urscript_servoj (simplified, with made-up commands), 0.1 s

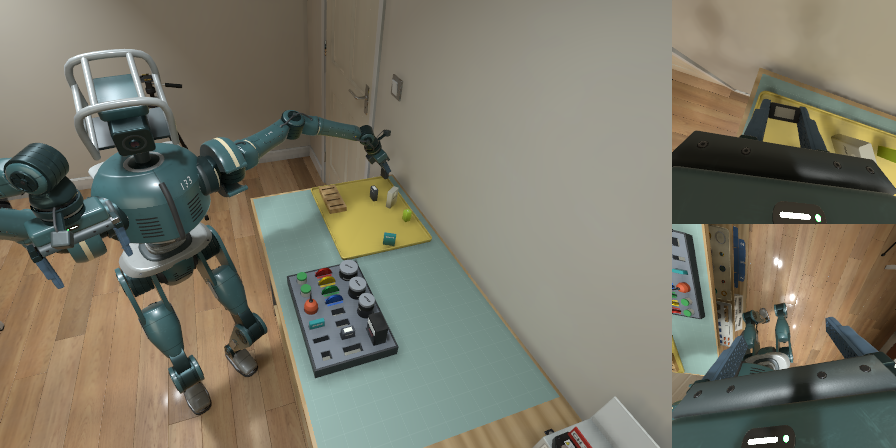R joints 158 40 -120 94 -41 107 -133, 355 -218 455, 0 0 -100, 0 -100 0, 110. L joints 80 108 -103 52 -84 44 19, 141 893 93, 16 51 -85, 95 -31 -1, 37. Torso joints 381. Base. Camera 1002 -220 984, -54 52 -66, 68 73 2
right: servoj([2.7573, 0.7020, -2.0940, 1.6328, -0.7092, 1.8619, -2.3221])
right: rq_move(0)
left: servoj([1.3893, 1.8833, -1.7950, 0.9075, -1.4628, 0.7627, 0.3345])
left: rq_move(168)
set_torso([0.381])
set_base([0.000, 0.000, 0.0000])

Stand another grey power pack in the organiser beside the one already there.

right: servoj([2.7564, 0.7031, -2.0945, 1.6346, -0.7101, 1.8599, -2.3219])
left: servoj([1.3419, 1.9950, -1.6748, 1.1972, -1.5928, 0.7947, 0.4138])
left: rq_move(182)
set_base([0.000, 0.000, 0.0001])
